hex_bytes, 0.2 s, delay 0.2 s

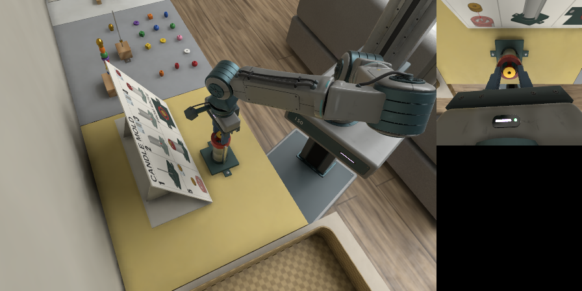R 34 727 483, 1 100 0, -50 0 87, 36. Camera 873, 3 85 52, 100 -4 0

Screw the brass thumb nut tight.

8028028048057F7295AC1
